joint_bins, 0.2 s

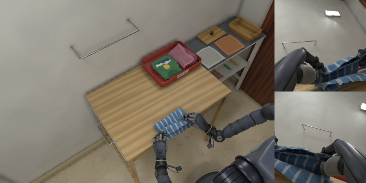R joints 34 20 -95 78 -92 -66 146, 508 48 856, 79 53 -31, 36 1 93, 0, tips 16 53 119, 23 58 126, 6 57 128, -13 47 122, -28 50 109. L joints -4 34 -25 77 10 52 37, 493 206 856, 70 -67 -26, -37 -1 -93, 0, tips 9 -53 120, 22 -52 125, 4 -62 127, -11 -45 119, -28 -52 109. Torso joints 748. Base. Camera 43 551 2099, 53 -24 -81, -51 -86 -8

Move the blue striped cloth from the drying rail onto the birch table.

127 127 128 126 127 126 130 0 128 128 128 128 128 128 128 128 128 128 128 128 128 128 128 129 128 127 126 127 130 128 0 128 128 128 128 128 128 128 128 128 128 128 128 128 128 128 128 128 128 128
